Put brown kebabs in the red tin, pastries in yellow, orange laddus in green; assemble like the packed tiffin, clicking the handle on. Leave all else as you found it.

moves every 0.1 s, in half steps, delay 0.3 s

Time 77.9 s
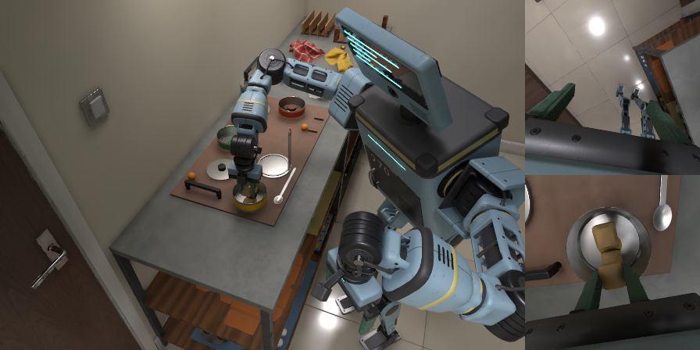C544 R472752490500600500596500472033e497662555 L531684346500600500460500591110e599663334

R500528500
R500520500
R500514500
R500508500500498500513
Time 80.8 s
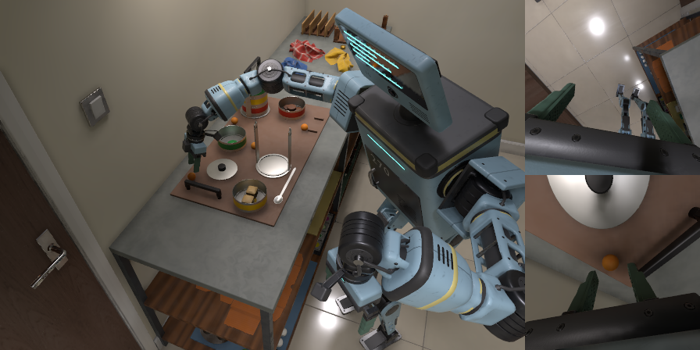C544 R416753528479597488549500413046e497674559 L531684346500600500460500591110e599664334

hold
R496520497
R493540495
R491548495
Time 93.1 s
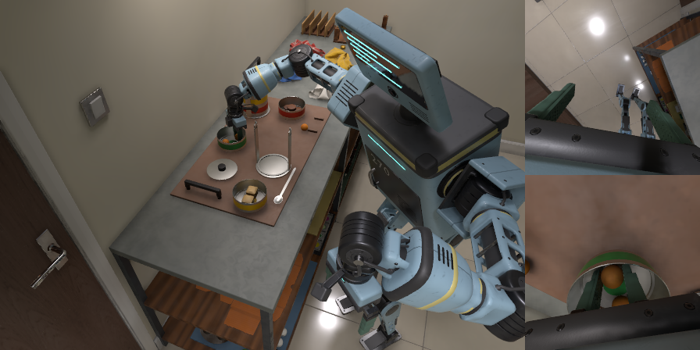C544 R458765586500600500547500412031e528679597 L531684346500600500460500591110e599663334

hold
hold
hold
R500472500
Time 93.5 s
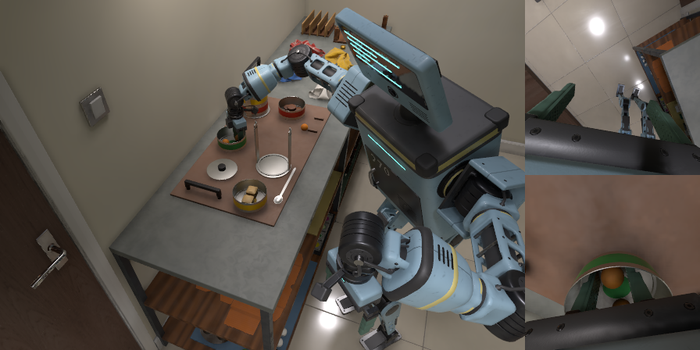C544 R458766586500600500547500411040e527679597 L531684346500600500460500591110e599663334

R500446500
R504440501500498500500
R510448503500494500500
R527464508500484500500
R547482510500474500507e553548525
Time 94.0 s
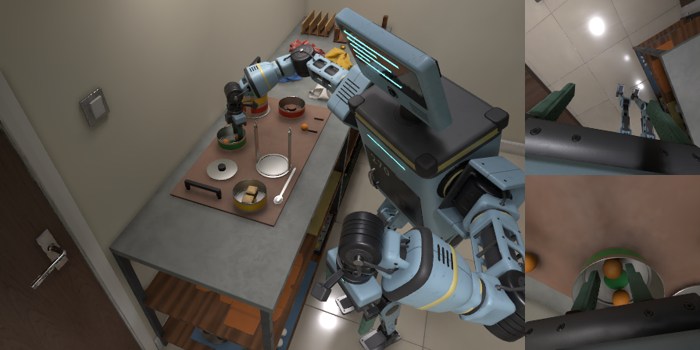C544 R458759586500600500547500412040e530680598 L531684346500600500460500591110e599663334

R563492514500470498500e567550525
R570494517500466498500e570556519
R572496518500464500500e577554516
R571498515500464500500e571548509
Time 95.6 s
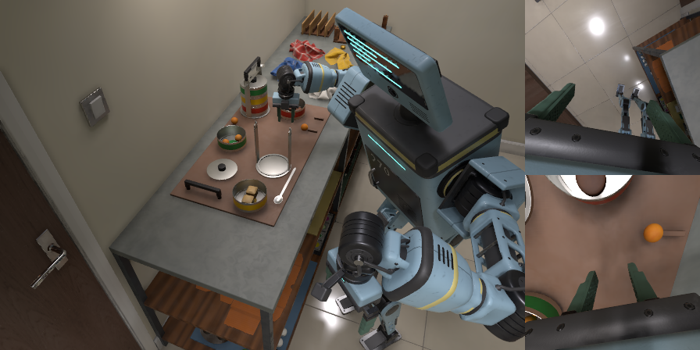C544 R513751600500600500599500489047e588708605 L531684346500600500460500591110e599663334

R557508514498470500500
R543510510498478500500
R524506505500488500500
hold
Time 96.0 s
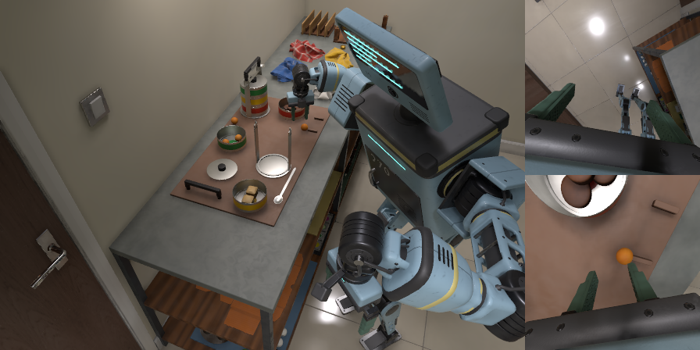C544 R528752603500600500599500517047e604706601 L531684346500600500460500591110e599663334

hold
hold
R498522498
R498542498
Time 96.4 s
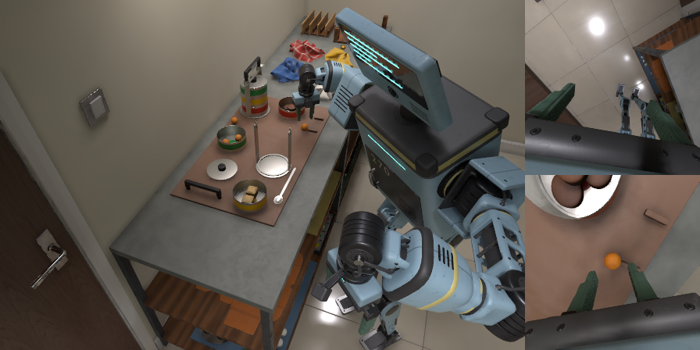C544 R533753604500600500597500525047e610706598 L531684346500600500460500591110e599663334

R498546500
R500544500500500500497
R500538500500500500496
R500528500
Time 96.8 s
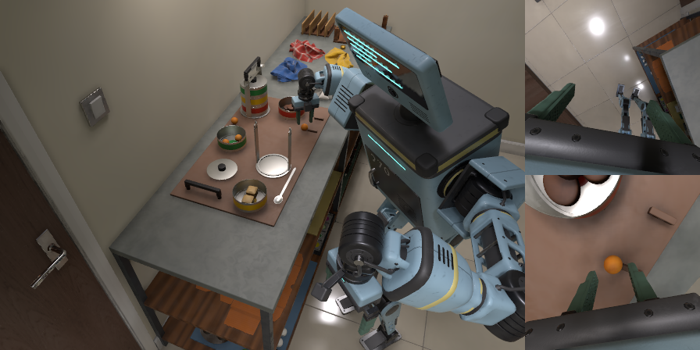C544 R532759604500600500597500524047e610707598 L531684346500600500460500591110e599663334

R500516498500500500497
R500514500
R498514500500500500497
hold
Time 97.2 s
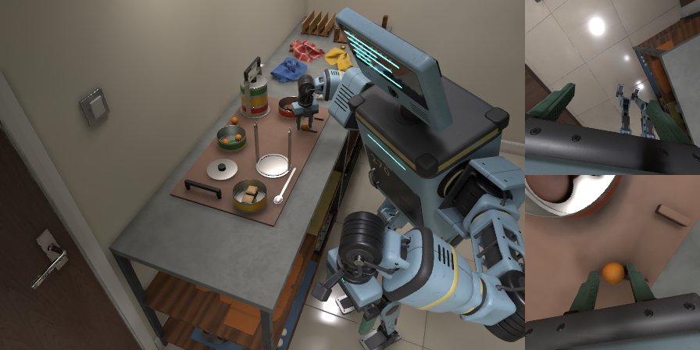C544 R533765604500600500597500524040e610709597 L531684346500600500460500591110e599663334

hold
hold
hold
hold
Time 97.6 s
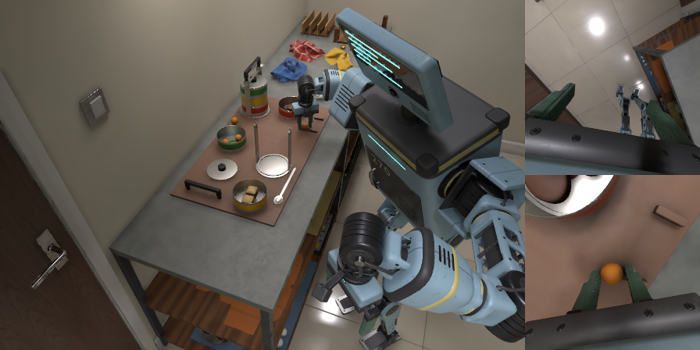C544 R533765604502600500597498525038e609709597 L531685346500600500460500591110e599664334

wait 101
R494498499499500504509
R494484499499498504500e506502497
R498482500499486504500e502498498
R500490498500472502500e504494501
R500496498500468500500
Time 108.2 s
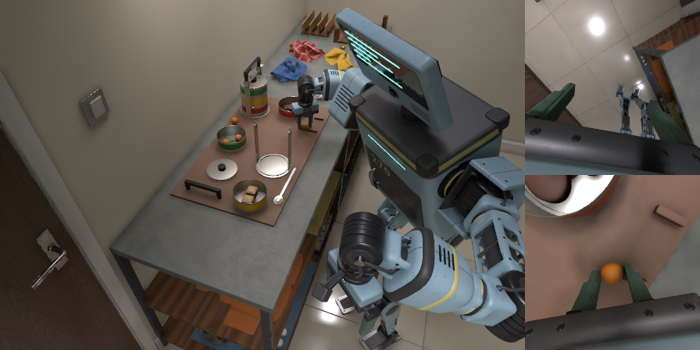C544 R532765604501600500597499525046e609708597 L531685346500600500460500591110e599664334

R500498500500466500500
R500500502500466500500
R500498500500466500500
R500498500500466500500
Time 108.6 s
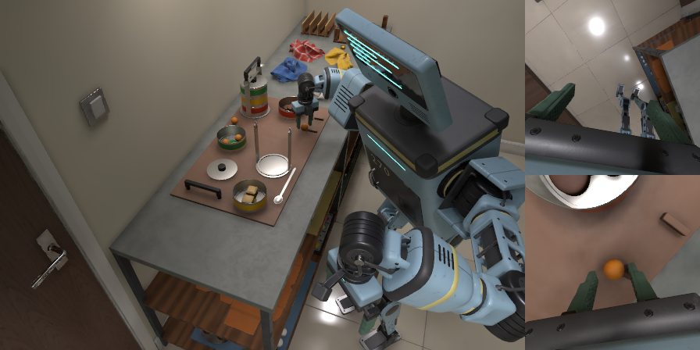C544 R532763604500600500591500541047e610707598 L531684346500600500460500591110e599664334

R500498500500468500500
R500500500500482500500
R500500500500494500500
hold
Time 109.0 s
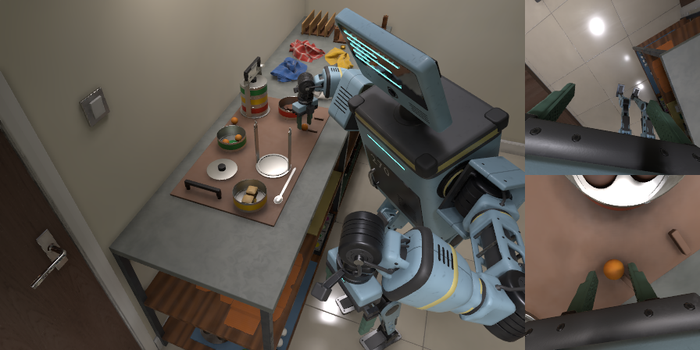C544 R532762604500600500577500563047e610704599 L531684346500600500460500591110e599664334

hold
R500510500
R500520502500500500497
R502522502
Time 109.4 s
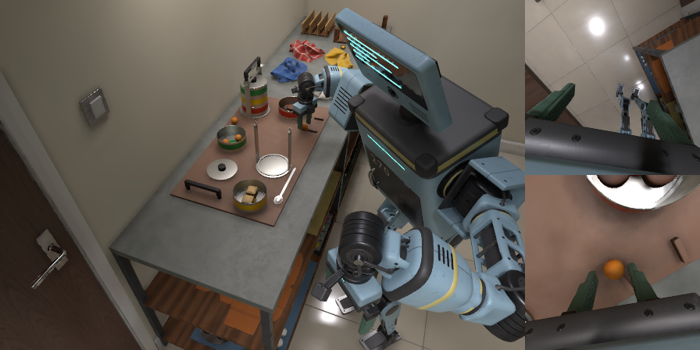C544 R532762604500600500572500570047e610703599 L531684346500600500460500591110e599664334

R502518500500500500497
R500512500
R500508500500500500497
hold
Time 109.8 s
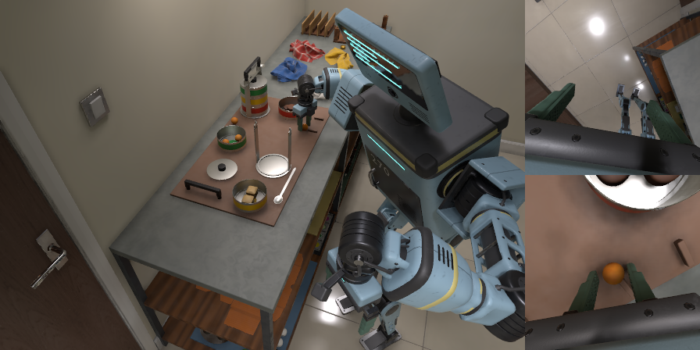C544 R532766604500600500572500570044e610704599 L531684346500600500460500591110e599664334

hold
R500500500500500500497
hold
R500500500500500500497
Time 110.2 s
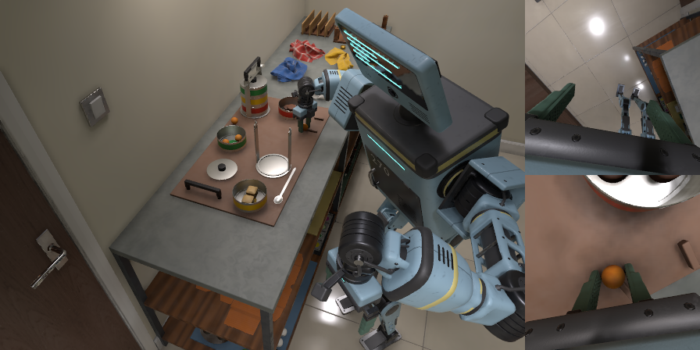C544 R532768604500600500571500570038e610705599 L531684346500600500460500591110e599664334

hold
R500500500500500500497
hold
hold
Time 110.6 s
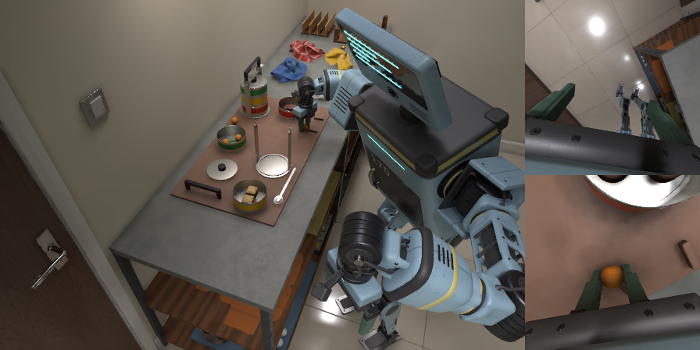C544 R532768604500600500571500570032e610705599 L531684346500600500460500591110e599664334

hold
R498476500500502500500
R496450497500504500500
R485440494500506500500
R469442490500508500500
R452448484500510500500
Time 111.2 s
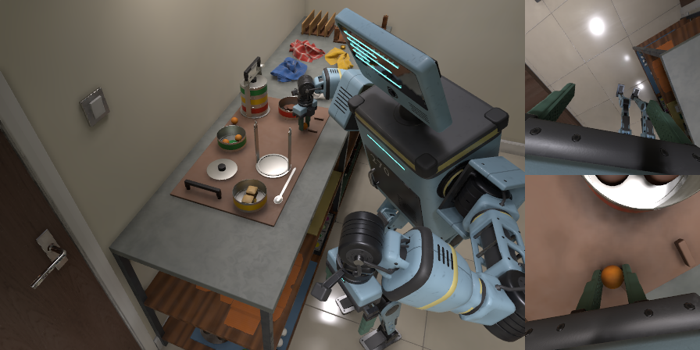C544 R532764604500600500572500569030e610704599 L531684346500600500460500591110e599664334

R436456477500510500500
R423468472500512500500
R411476468500514500500
R409484468498514500500
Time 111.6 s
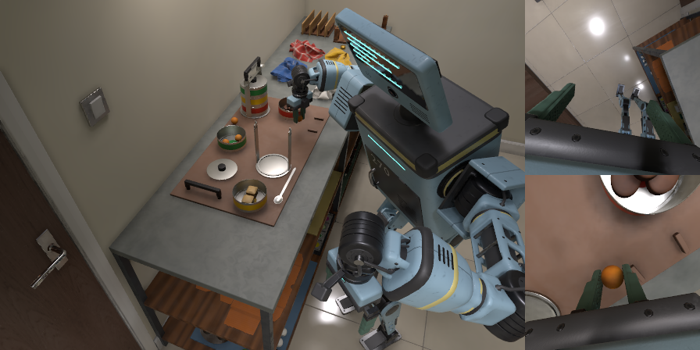C544 R524752601500600500577500564030e604701602 L531684346500600500460500591110e599664334

R407490468500512500500
R407494468500512500500
R408496466500512502500
R408500466500512502500
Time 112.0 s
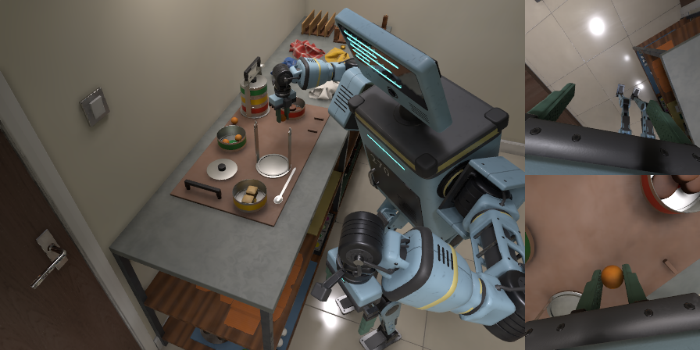C544 R505747594500600500583500556030e584700608 L531684346500600500460500591110e599664334

R407502468500512500500
R407502468500508500500
R407504468
R407506468
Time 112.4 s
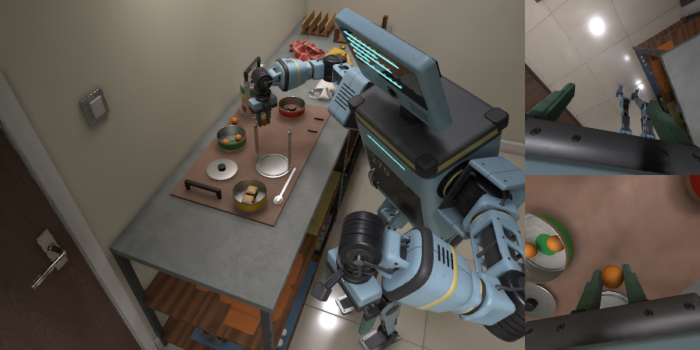C544 R484746586500600500588500548030e562695609 L531684346500600500460500591110e599664334

R411508468
R429516474
R448520481
R473514490
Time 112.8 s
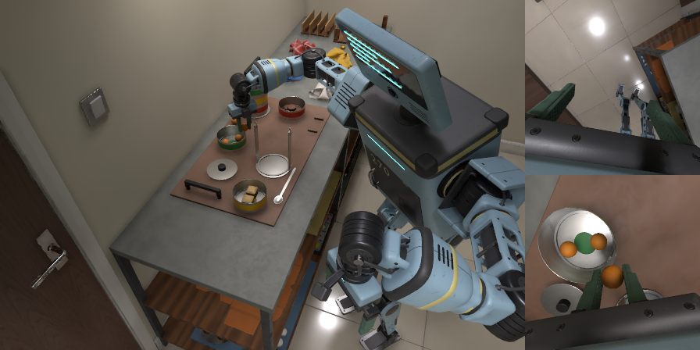C544 R464747579501600500589500546030e540685603 L531684346500600500460500591110e599664334

hold
hold
hold
R500522500
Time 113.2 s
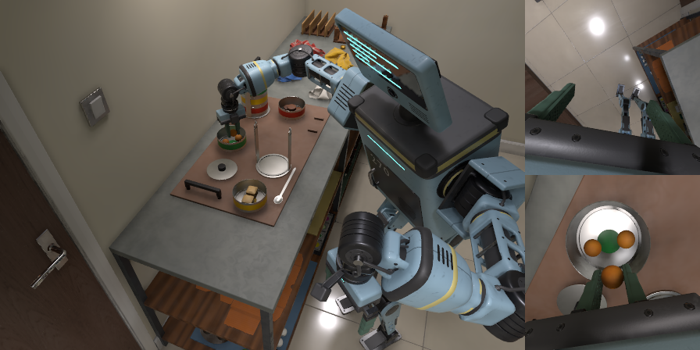C544 R454751575500600500589500546030e527679596 L531685346500600500460500591110e599664334

R500544500
R500556500
R500552500
R500544500
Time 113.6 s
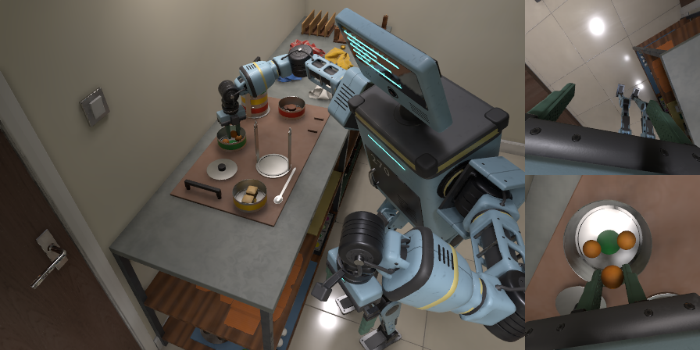C544 R455754575500600500589500546030e527679596 L531684346500600500460500591110e599664334

R500532500
R500520500
R500508500500498500509
R500502500
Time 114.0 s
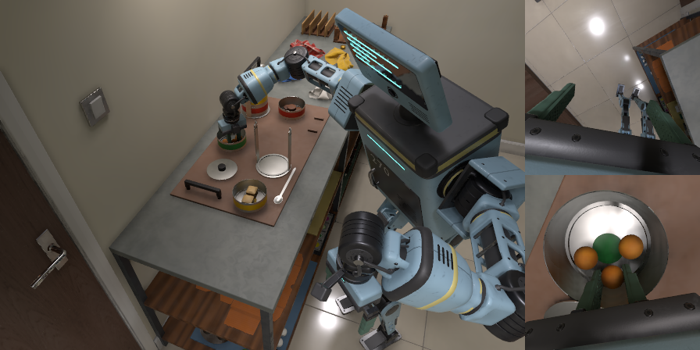C544 R454765575500600500589500546030e524679594 L531684346500600500460500591110e599664334

R500502500500500500500
hold
hold
hold
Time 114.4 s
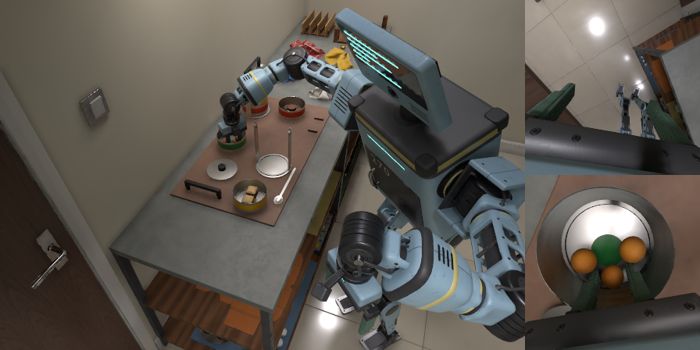C544 R454766575500600500588500547039e523680593 L531684346500600500460500591110e599664334

R500472500
R500446500
R499436504502502502500
R500444514504504501500
R498460546508508503500
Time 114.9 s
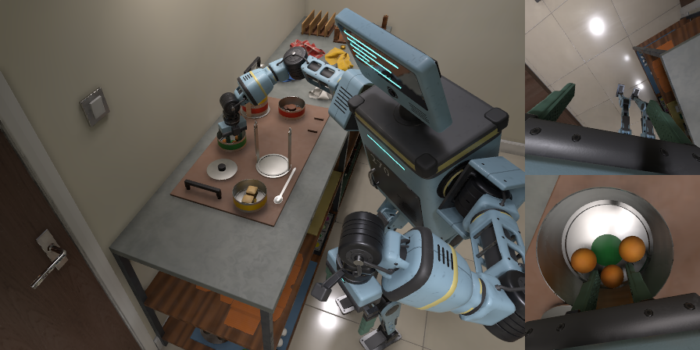C544 R454764575500600500588500547039e523679594 L531685346500600500460500591110e599664334

R495478580511512506507
R495492600513514506500
R494498606515516506500
R495500610517518506500
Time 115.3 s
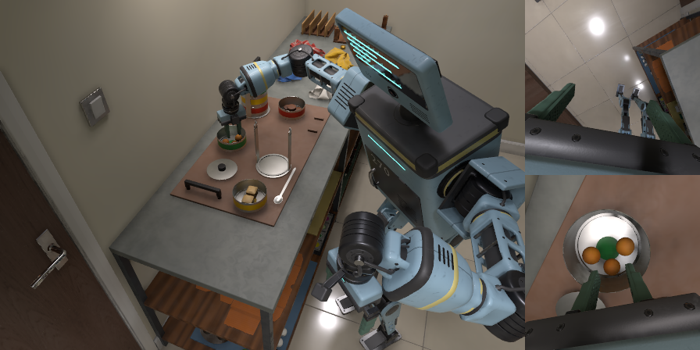C544 R454752580498600503590500544039e528679597 L531685346500600500460500591110e599664334

R496502606518516504500
R496508590516514504500
R497512570512510504500
R497510538508506501500
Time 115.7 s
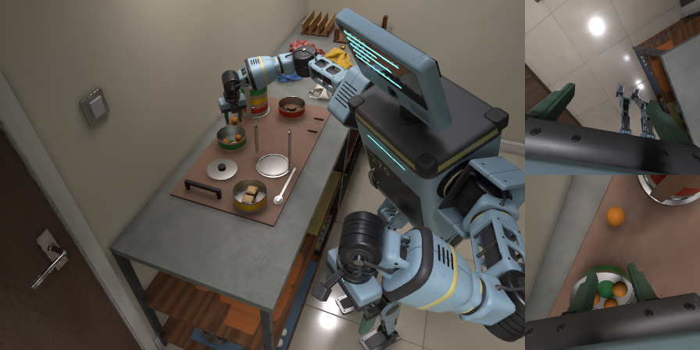C544 R453751603495599514595500532046e532681599 L531684346500600500460500591110e599664334

hold
hold
hold
R499520506
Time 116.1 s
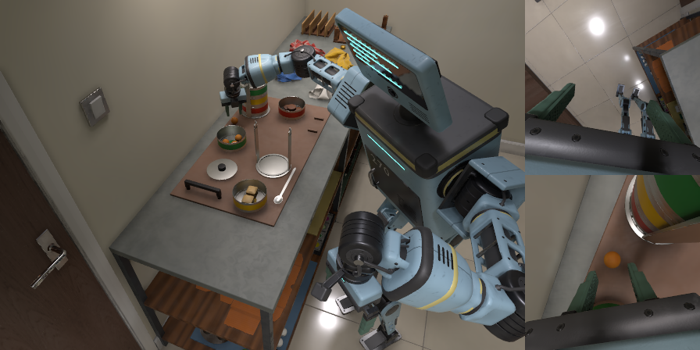C544 R452753618494597523597500525046e530681598 L531684346500600500460500591110e599664334

R497540510
R496546512
R497544510500500502497
R497538508
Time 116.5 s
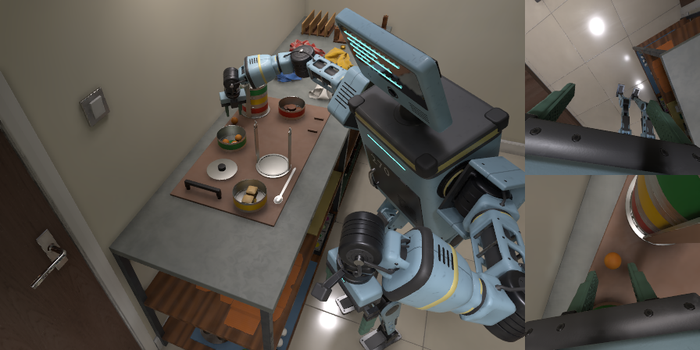C544 R452755619494597524597500524046e529680598 L531684346500600500460500591110e599664334

R499528506500500500497
R499518504
R500508502500500500497
R498502500
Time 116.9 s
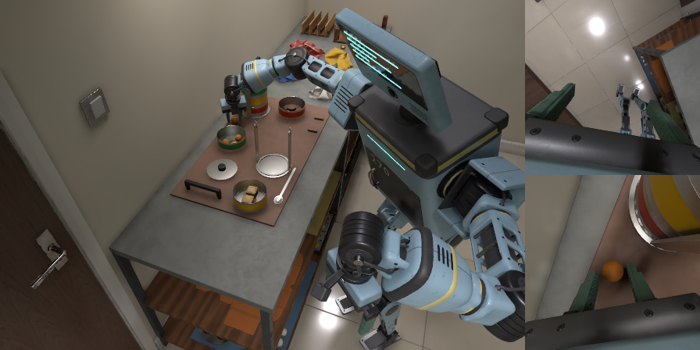C544 R451764621494597523597500524043e524681594 L531684346500600500460500591110e599664334

hold
R500500500
R500500500500500500497
R500500500500500500496
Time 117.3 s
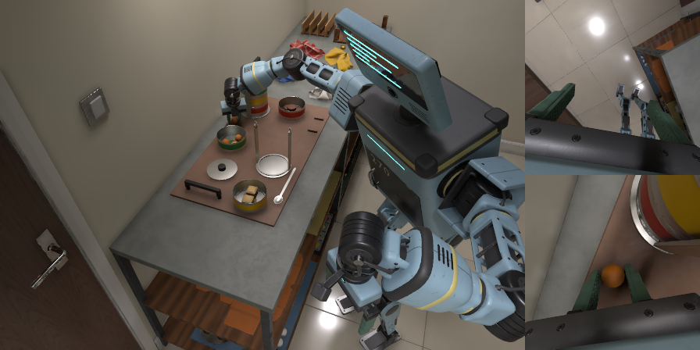C544 R451767621494597523597500524037e523681593 L531684346500600500460500591110e599664334

hold
R500500500500500500497
hold
hold
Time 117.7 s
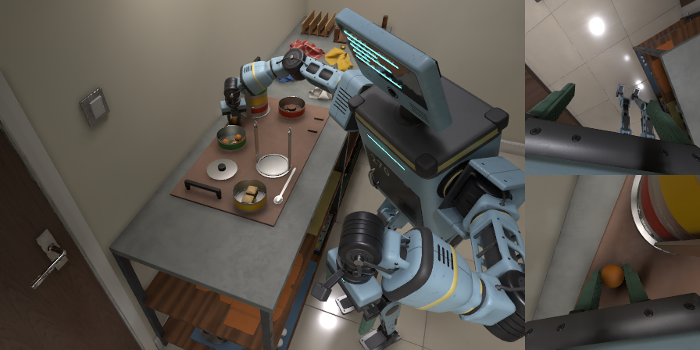C544 R451767621494597523597500524033e523681593 L531684346500600500460500591110e599664334

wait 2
R503472492500498500500
R502444482500494500500
R502424466500490500500
R501420450500488500500
R497434433500486500500
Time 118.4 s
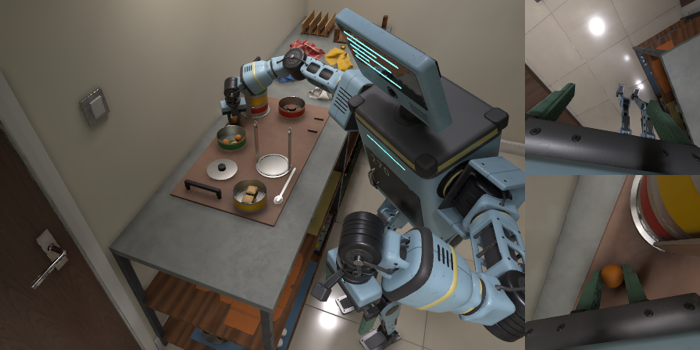C544 R451765621494597524597500525031e524681594 L531685346500600500460500591110e599664334

R492456420500486500500
R490480406498486500500
R489500402498486498500
R489518416500488498500
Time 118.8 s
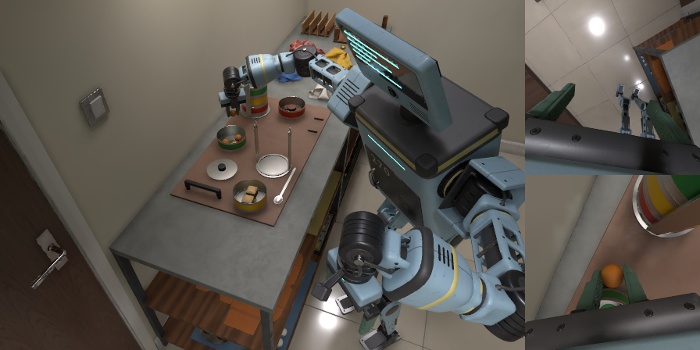C544 R451748610491597523594500534031e532681600 L531684346500600500460500591110e599664334

R492528440500490500500
R496522469
hold
hold
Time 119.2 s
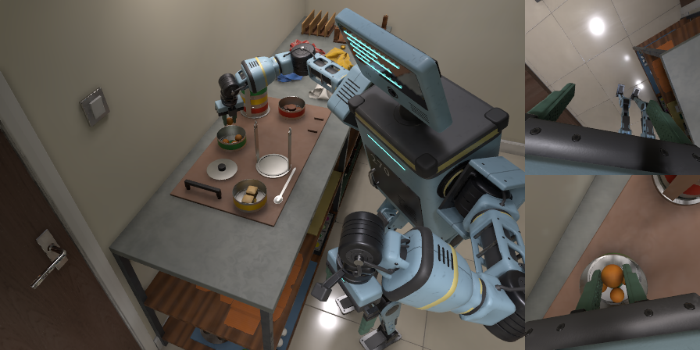C544 R449747590490597522590500543031e528678597 L531684346500600500460500591110e599664334

hold
R497520506
R496544512
R494554513
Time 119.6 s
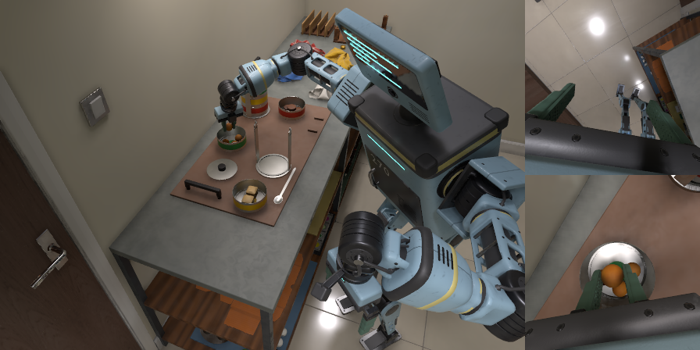C544 R449750586489597522589500545031e526677596 L531684346500600500460500591110e599664334

R492552513
R495544509
R497532508
R499518504
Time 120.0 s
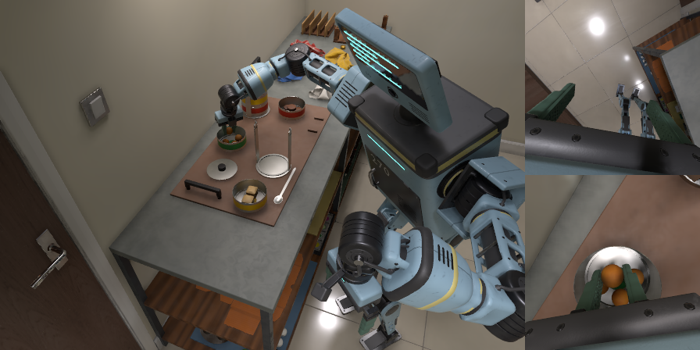C544 R448758588489597521589500545031e524677594 L531684346500600500460500591110e599664334

R500510502500500500509
hold
hold
hold
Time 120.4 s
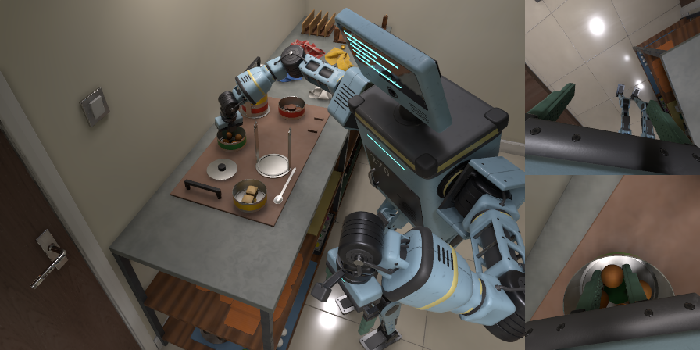C544 R447766590489597521589500545031e521677591 L531684346500600500460500591110e599664334

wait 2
R503474494
R506448489
R511438489
R521444495498502500500
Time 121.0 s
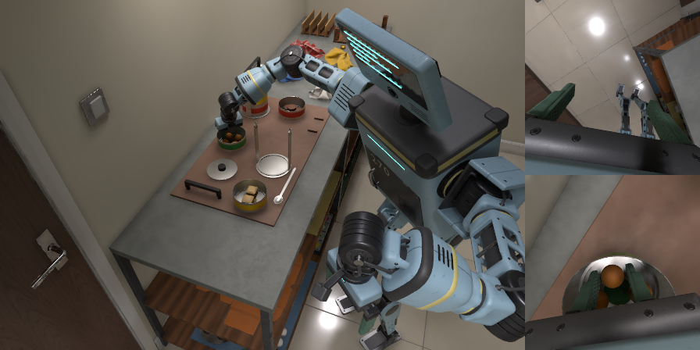C544 R447766590489597521589500545040e520677591 L531684346500600500460500591110e599664334

R545462508496504497500
R572480524495506495477
R590490534493508495500e593580543
R596496539490508497500e602576534
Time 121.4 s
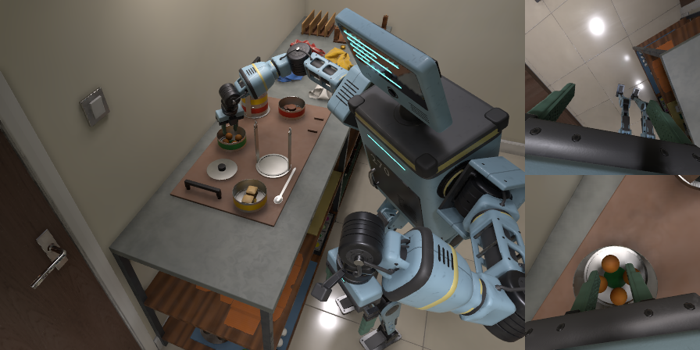C544 R450754588489597521590500544040e527677596 L531684346500600500460500591110e599664334

R594498549490510497500e596570521
R589500556493510495500e587560512
R582498565493508495500
R577500573491508495500
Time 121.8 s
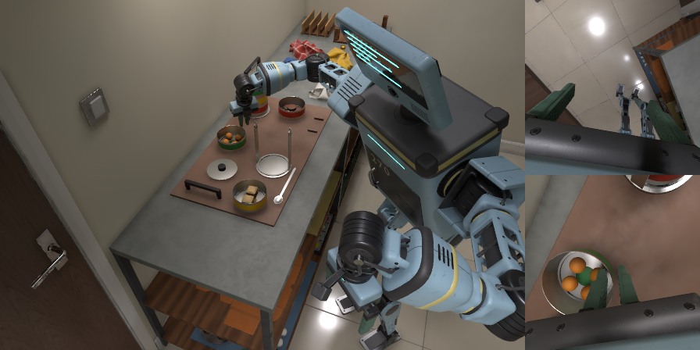C544 R467750595492598516592501540017e547693605 L531684346500600500460500591110e599663334

R571498576490510497500
R566500579493510495500
R564498583493508495500
R558496582492508497500
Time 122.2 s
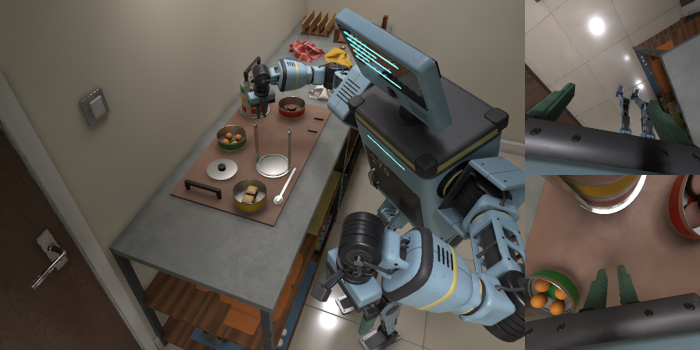C544 R486750609496599509594501534017e565704607 L531684346500600500460500591110e599664334

R549498573492508497500
R535500557494506497500
R518500531
R505500509
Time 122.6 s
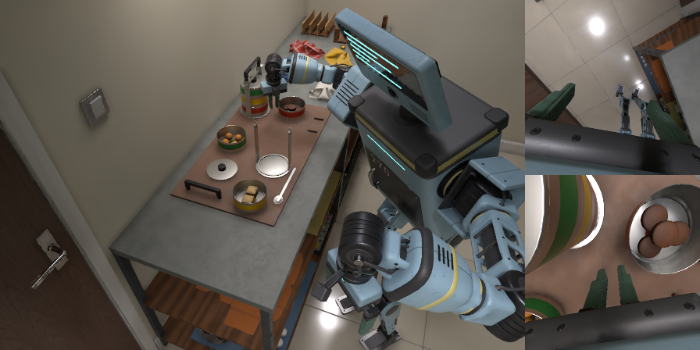C544 R500749627499600503596500527017e575706607 L531684346500600500460500591110e599664334

hold
hold
R500518500
R500536498
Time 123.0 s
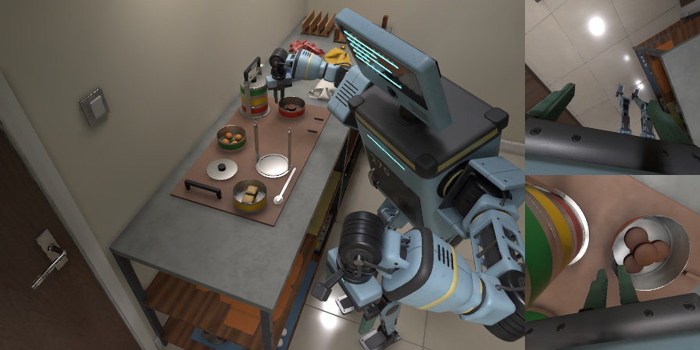C544 R505749635500600500597500525017e576706607 L531685346500600500460500591110e599664334

R500542498
R500540500
R500534500
R500526500
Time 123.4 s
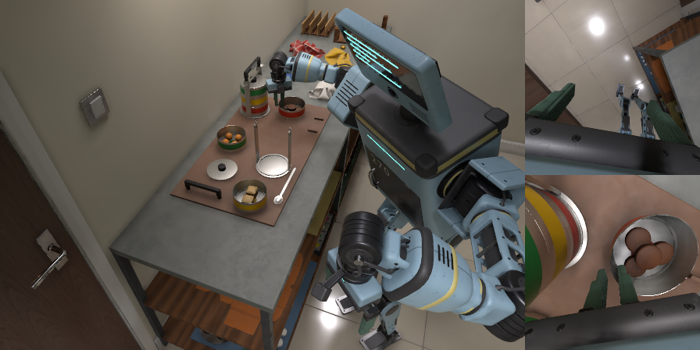C544 R504754635500600500597500525017e576707606 L531684346500600500460500591110e599664334

R500516500
R500508500
hold
hold
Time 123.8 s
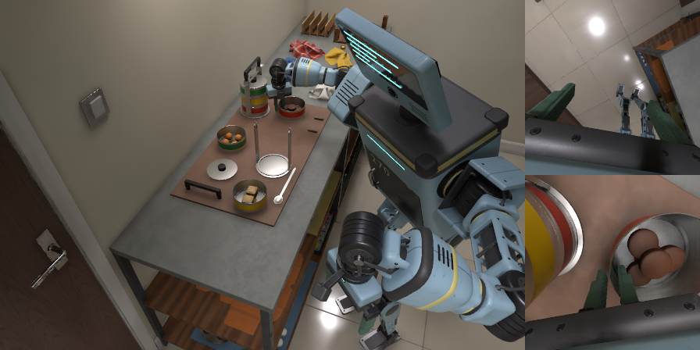C544 R504761635500600500597500525017e577708606 L531684346500600500460500591110e599664334

R500500500500500500483
hold
hold
hold
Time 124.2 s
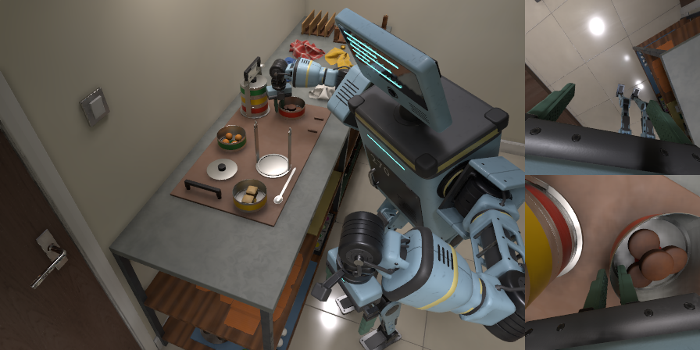C544 R504762635500600500597500525017e577709606 L531684346500600500460500591110e599664334

hold
hold
R499480496
R497462490500498500500
R495452465500492500500e502494502
